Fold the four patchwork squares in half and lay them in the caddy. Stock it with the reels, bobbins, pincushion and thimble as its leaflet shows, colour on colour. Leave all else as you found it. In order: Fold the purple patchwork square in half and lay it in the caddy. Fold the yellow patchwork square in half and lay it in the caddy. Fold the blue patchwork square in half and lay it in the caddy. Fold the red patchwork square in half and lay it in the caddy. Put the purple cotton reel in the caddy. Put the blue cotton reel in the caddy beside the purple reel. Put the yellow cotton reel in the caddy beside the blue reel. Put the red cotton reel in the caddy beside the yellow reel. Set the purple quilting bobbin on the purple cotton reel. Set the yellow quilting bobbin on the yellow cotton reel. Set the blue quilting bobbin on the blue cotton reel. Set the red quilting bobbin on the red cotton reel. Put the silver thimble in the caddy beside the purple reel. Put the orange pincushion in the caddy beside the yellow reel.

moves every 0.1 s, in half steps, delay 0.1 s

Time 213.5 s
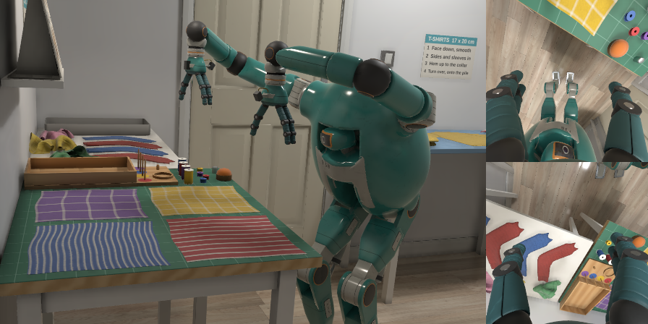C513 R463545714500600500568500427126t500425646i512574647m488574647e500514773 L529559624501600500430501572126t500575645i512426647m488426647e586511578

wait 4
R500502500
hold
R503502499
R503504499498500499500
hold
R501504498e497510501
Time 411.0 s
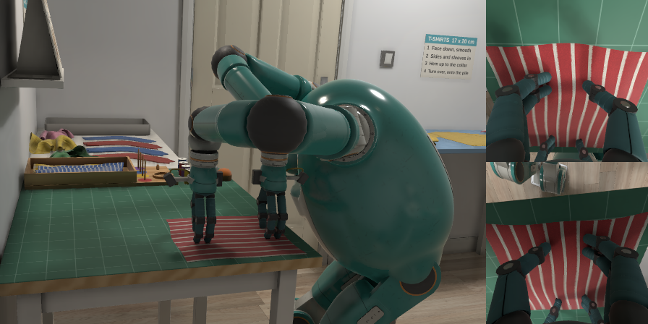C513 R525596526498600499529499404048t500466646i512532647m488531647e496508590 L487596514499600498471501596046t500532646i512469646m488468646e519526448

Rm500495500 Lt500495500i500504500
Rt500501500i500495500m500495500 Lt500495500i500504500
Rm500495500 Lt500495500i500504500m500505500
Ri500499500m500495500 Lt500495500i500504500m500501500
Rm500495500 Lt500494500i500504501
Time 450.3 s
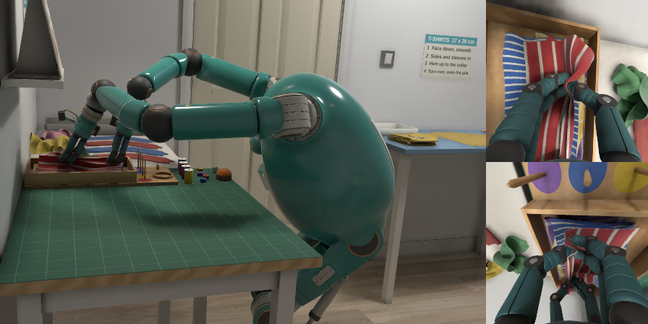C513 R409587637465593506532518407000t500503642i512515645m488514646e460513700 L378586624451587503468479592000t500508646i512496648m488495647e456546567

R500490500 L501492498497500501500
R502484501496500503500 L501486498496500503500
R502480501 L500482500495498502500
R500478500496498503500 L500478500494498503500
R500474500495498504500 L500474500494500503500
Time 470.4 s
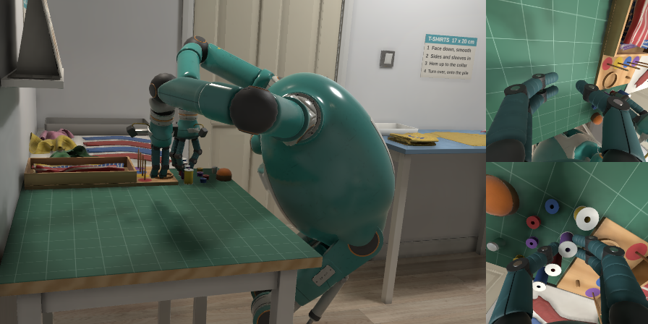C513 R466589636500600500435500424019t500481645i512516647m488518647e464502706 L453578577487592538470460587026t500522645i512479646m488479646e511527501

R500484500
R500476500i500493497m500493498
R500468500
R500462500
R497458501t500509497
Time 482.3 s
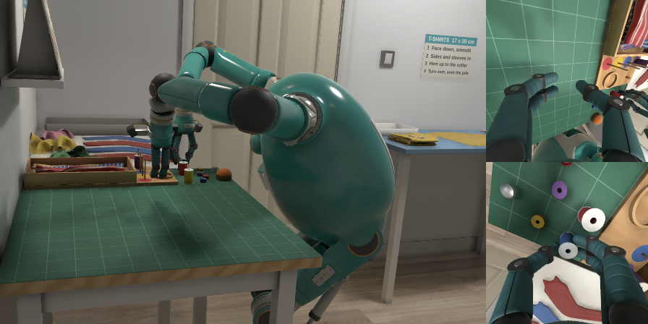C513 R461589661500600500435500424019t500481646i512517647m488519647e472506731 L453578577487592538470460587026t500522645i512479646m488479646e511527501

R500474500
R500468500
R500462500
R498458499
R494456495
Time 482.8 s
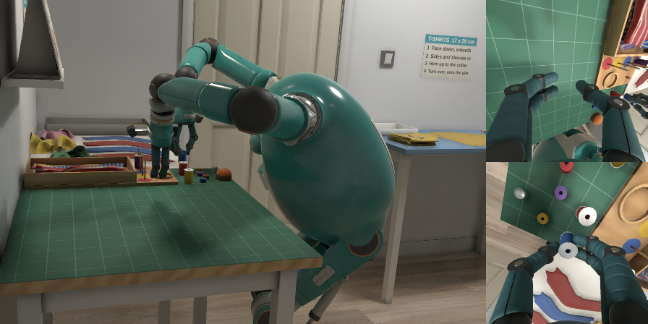C513 R460580661500600500435500424019t500481646i512517647m488519647e474502732 L453578577487592538470460587026t500522645i512479646m488479646e511527501

R486456488e506478492
R479460484e502478483
R473466482
R470476480
R469484477 L500500500
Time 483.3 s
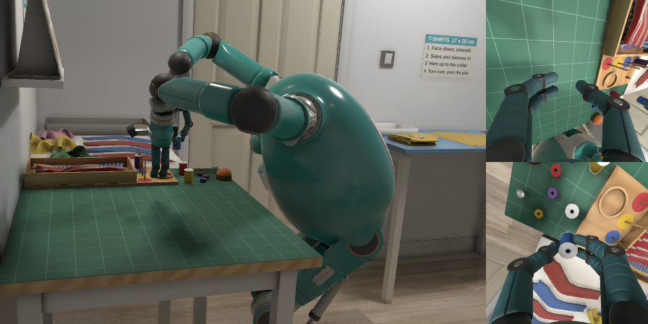C513 R455570657500600500435500424019t500481646i512517647m488519647e475498729 L453578577487592538470460587026t500522645i512479646m488479646e511527501

R467488476
R466490475
R463494472
R461496471
R460496472
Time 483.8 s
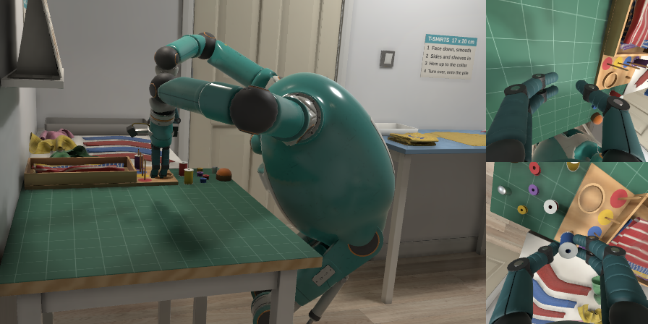C513 R445568649500600500435500424019t500481646i512517647m488519647e469499719 L453578577487592538470460587026t500522645i512479646m488479646e512527501

R460496472
R462498473e487502464
R464502474e489502465
R465504477
R469508482
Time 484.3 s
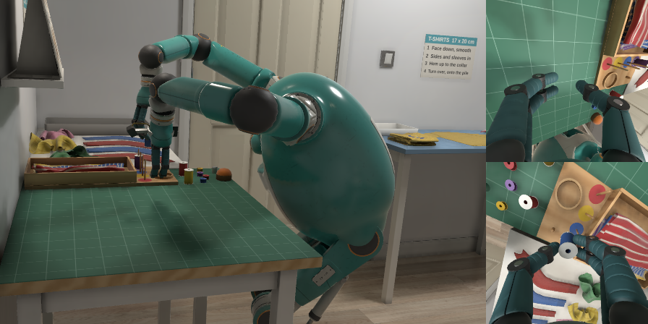C513 R435567642500600500435500424019t500481646i512517647m488519647e466500711 L453578577487592538470460587026t500522645i512479646m488479646e512527501

R478506486
R485504490
hold
hold
hold
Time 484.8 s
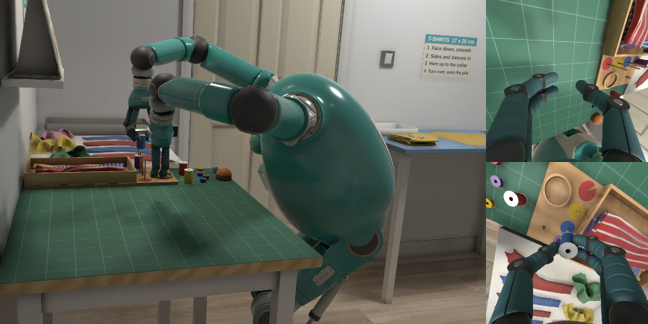C513 R431569639500600500435500424019t500481646i512517647m488519647e464502706 L453578577487592538470460587026t500522645i512479646m488479646e512527501

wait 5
R498506499
R498510499
R500512500
R500512500
R500512500
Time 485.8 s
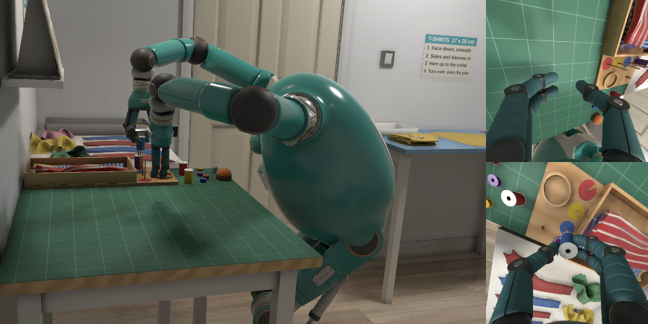C513 R431570639500600500435500424019t500481646i512517647m488519647e464503706 L453578577487592538470460587026t500522645i512479646m488479646e512527501

R500512500
R500514500
R500516500
R500520500
R500522500
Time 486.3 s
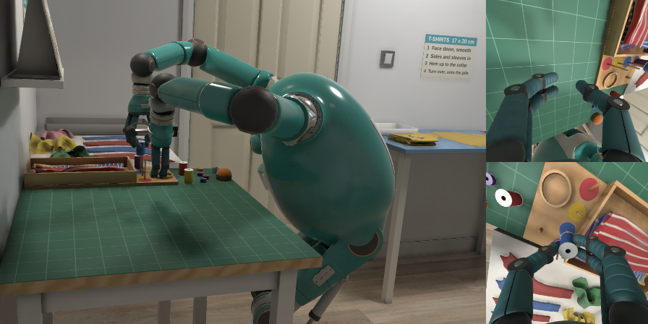C513 R431574639500600500435500424019t500481646i512517647m488519647e463506706 L453578577487592538470460587026t500522645i512479646m488479646e512527501

R500524500
R500524500e496508498
R500524500e499502497
R501520498e498506499
R500516500e497508501
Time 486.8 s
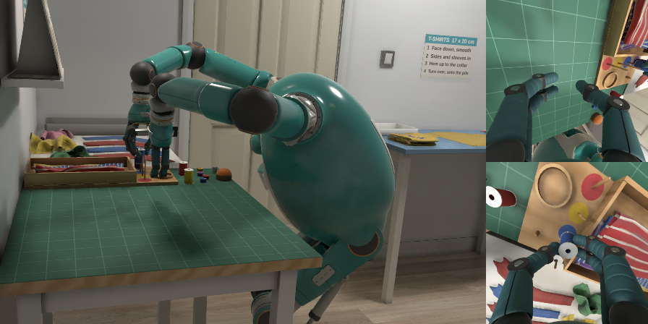C513 R431581639500600500435500424019t500481646i512517647m488519647e462508706 L453578577487592538470460587026t500522645i512479646m488479646e512527501

R500512500
R500508500
R500506500
R500504500
hold
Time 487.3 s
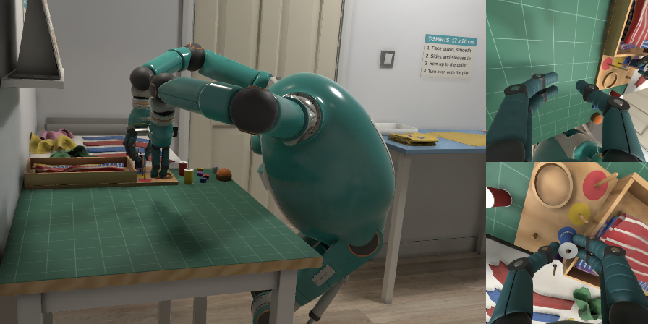C513 R431584639500600500435500424019t500481646i512517647m488519647e462509706 L453578577487592538470460587026t500522645i512479646m488479646e512527501

hold
hold
Rt500504499i500497500m500496499
Rt500501500i500499500m500499500
Rt500499500i500501500m500502500
Rt500497500i500503500m500503500
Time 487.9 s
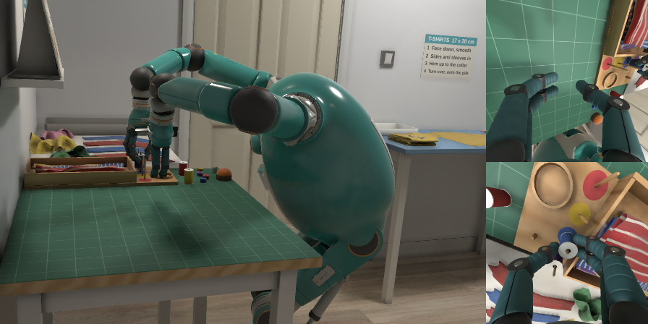C513 R431584639500600500435500424021t500480646i512518647m488519647e462509706 L453578577487592538470460587026t500522645i512479646m488479646e512527501

Rt500496500i500504500m500504500
Rt500493500i500508500m500507500
Rm500505499
hold
hold
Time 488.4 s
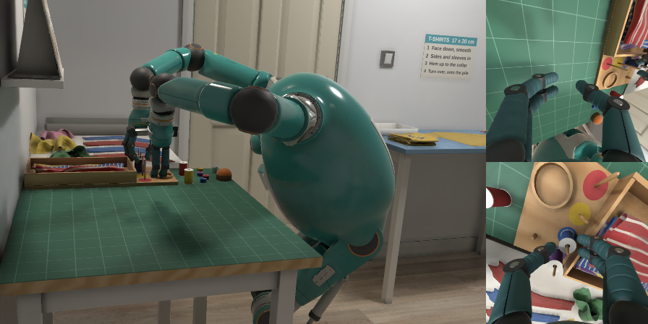C513 R431584639500600500435500424035t500473646i512525647m488526647e462509706 L453578577487592538470460587026t500522645i512479646m488479646e512527501

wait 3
R500498500
hold
R500494500
R500488500
R500478500
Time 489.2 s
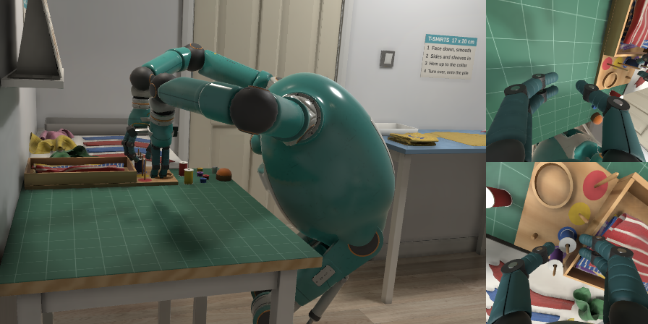C513 R431583639500600500435500424037t500472646i512527647m488527646e462508706 L453578577487592538470460587026t500522645i512479646m488479646e512527501

R500468500
R503464499
R505466498
R517472493
R534476486e510476498
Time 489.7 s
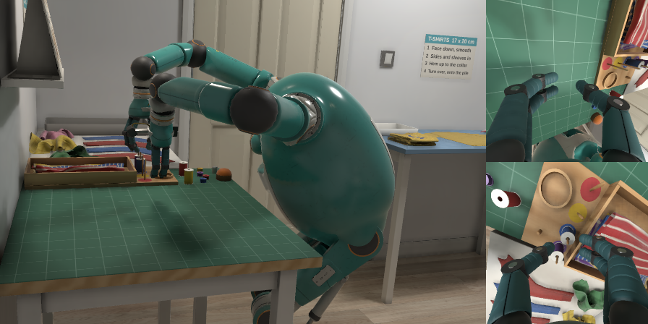C513 R432574639500600500435500424037t500472646i512527647m488527646e463505706 L453578577487592538470460587026t500522645i512479646m488479646e512527501

R545484483e511474497
R548494482
R548500482
R545502483
R546504481
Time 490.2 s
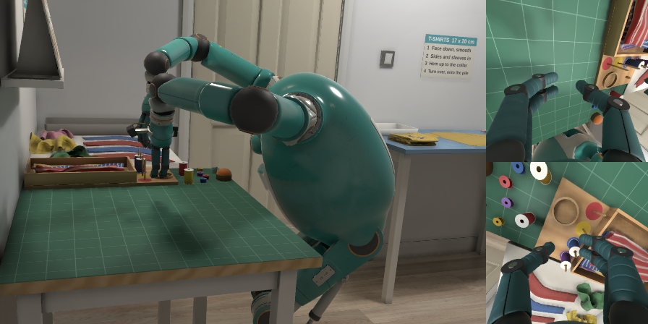C513 R444572634499600500435500424037t500472646i512527647m488527646e465500705 L453578577487592538470460587026t500522645i512479646m488479646e512527501

R546504481
R546506481
R545508483e505488487
R545510483
R542510484
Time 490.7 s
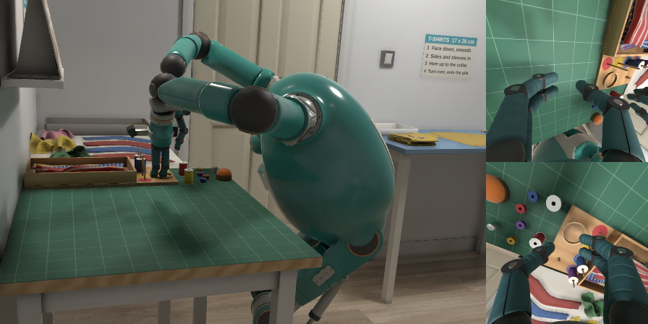C513 R457573629499600500435500424037t500472646i512527647m488527646e466497702 L453578577487592538470460587026t500522645i512479646m488479646e512527501

R540512485
R537516485
R532520487
R526524489
R520526492
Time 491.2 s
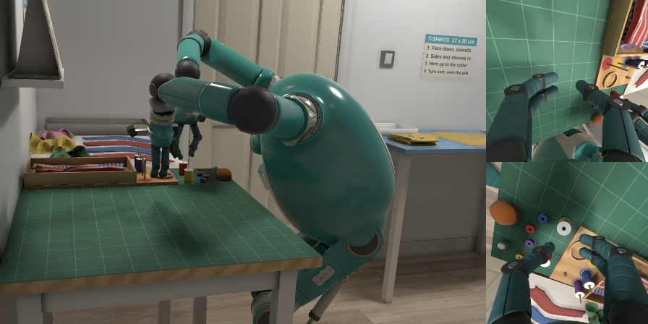C513 R467578626500600500435500424037t500472646i512527647m488527646e466498697 L453578577487592538470460587026t500522645i512479646m488479646e512527501

R514520494
R508518497e498502490
R504522500e497504492
R500524500e496508495
R500524500
